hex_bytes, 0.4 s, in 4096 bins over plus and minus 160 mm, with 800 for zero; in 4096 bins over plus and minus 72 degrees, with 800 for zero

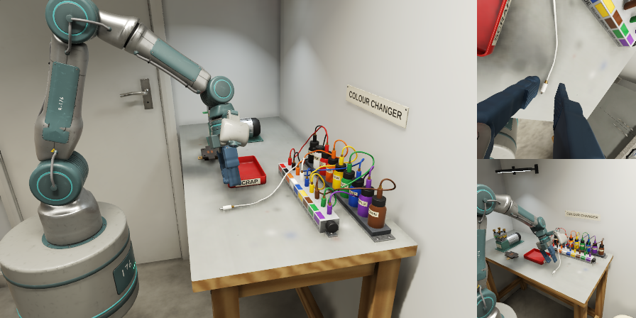R -29 424 844, 15 93 -34, 36 -37 -85, 30. Base. Camera 506, -2 39 92, 100 4 0

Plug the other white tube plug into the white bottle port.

76B79D9617FE7B48B7A9A800800800
